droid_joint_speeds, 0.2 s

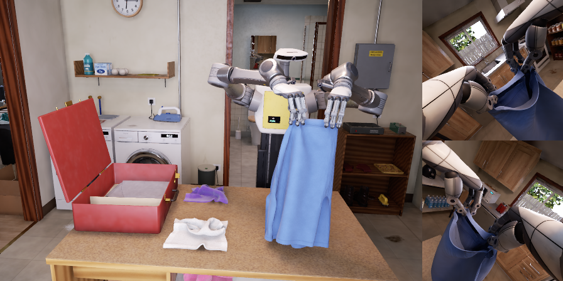R joints 106 43 -87 76 79 -42 45, 852 -32 490, 26 17 -95, 88 38 30, 0, tips 19 52 132, 27 66 137, 7 64 138, -12 53 131. L joints 87 41 -55 79 58 -64 43, 852 80 484, 27 -14 -95, -91 27 -30, 0, tips 19 -53 130, 27 -65 136, 7 -63 136, -11 -57 132. Torso joints 764. Base. Camera 2012 -222 729, -96 -9 -27, -10 99 1

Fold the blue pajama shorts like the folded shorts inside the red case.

[-0.06, 0.08, -0.05, 0.30, -0.24, -0.02, 0.32, 1.00, 0.000, 0.000, 0.000, 0.000, 0.000, 0.000, 0.000, 0.000, 0.000, 0.000, 0.000, 0.000, -0.14, 0.09, 0.01, 0.26, -0.03, -0.05, 0.09, 1.00, 0.000, 0.000, 0.000, 0.000, 0.000, 0.000, 0.000, 0.000, 0.000, 0.000, 0.000, 0.000, 0.001, 0.000, 0.000, 0.00]
